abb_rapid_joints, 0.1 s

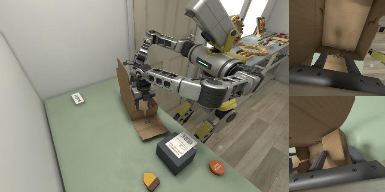R joints 105 59 -110 118 75 -51 70, 486 -182 76, 48 28 -83, -1 -95 -32, 70. L joints 99 15 -98 80 99 -86 -27, 483 31 81, 1 0 -100, -100 3 -1, 54. Torso joints 326. Base. Camera 688 545 580, -30 -73 -61, -93 37 1
T_ROB_R: MoveAbsJ [104.7,59.0,-109.7,117.6,74.9,-51.4,70.3], vmax, fine, tool0;
T_ROB_R: g_MoveTo 69.9;
T_ROB_L: MoveAbsJ [99.3,15.2,-97.7,80.3,99.3,-86.3,-27.4], vmax, fine, tool0;
T_ROB_L: g_MoveTo 53.9;
Set_torso [326.0];
Set_base [0.0,0.0,0.0];

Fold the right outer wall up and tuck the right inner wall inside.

T_ROB_R: MoveAbsJ [104.9,52.9,-111.6,117.3,68.8,-59.0,74.6], vmax, fine, tool0;
T_ROB_R: g_MoveTo 52.7;
T_ROB_L: MoveAbsJ [98.4,15.1,-98.2,80.1,99.1,-85.8,-27.7], vmax, fine, tool0;
T_ROB_L: g_MoveTo 54.9;
